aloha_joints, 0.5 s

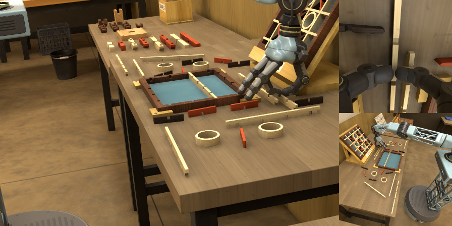R joints 18 87 -42 31 40 78 146, 842 -443 23, -16 1 -99, -98 8 16, 1, tips 0 -15 158, 30 114 166, 0 9 160, -30 114 166. Torso joints 627. Camera 141 -1736 508, 25 91 -34, 95 -30 -9
[0.322, 1.517, -0.736, 0.538, 0.698, 1.364, 2.548, 0.00, 0.000, -0.015, 0.158, 0.030, 0.114, 0.166, 0.000, 0.009, 0.160, -0.030, 0.114, 0.166, 0.627]

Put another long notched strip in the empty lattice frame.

[0.316, 1.495, -0.736, 0.559, 0.693, 1.369, 2.541, 0.00, 0.000, -0.012, 0.157, 0.030, 0.102, 0.173, 0.000, 0.005, 0.157, -0.030, 0.102, 0.173, 0.627]
